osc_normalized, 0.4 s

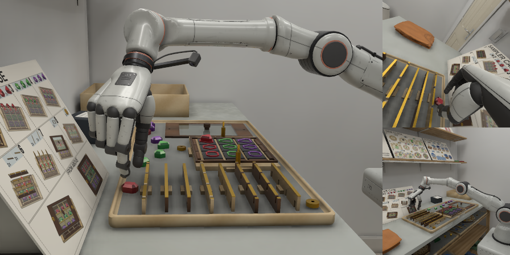R 824 185 73, 1 1 -100, 34 94 1, 21, tips 22 37 176, 21 96 178, 9 62 105, -14 57 94, -30 56 85. Base. Camera 765 954 332, -7 -97 -23, -100 7 2

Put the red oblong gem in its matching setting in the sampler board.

[0.002, 0.006, -0.027, 0.002, -0.002, 0.010, 0.70, 0.000, 0.000, 0.000, 0.000, 0.000, 0.000, 0.000, 0.000, 0.000, 0.000, 0.000, 0.000, 0.000, 0.000, 0.000, 0.000, 0.000, 0.000]
